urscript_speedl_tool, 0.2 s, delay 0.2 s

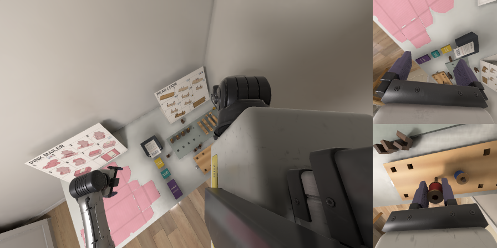R 209 869 133, -14 97 20, 82 0 57, 30. L -337 645 -37, 0 100 0, 7 0 100, 94. Base. Head -86 69. Camera 974, 0 93 36, 100 0 0

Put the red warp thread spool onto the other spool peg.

speedl(in_tool([-0.003, 0.000, 0.009, 0.00, 0.00, 0.00]), a=5) # right
rq_move(255) # right
speedl(in_tool([0.000, 0.000, 0.000, 0.00, 0.00, 0.00]), a=5) # left
rq_move(0) # left
set_base([0.000, 0.000, 0.00])
set_head([0.00, 0.00])
